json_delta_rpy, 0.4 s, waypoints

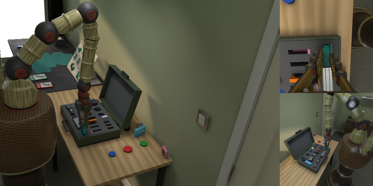R 375 -22 136, 0 0 -100, -99 11 0, 15. Base. Camera -272 -1371 1209, 54 69 -48, 82 -57 10

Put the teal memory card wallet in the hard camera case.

{"arm": {"position": {"x": 0.2, "y": 1.9, "z": -8.9}, "rotation": {"roll": -0.6, "pitch": -0.3, "yaw": 0.0}, "grip": 0.07}, "base": {"forward": 0.0, "left": 0.1, "turn_left": 0.0}}
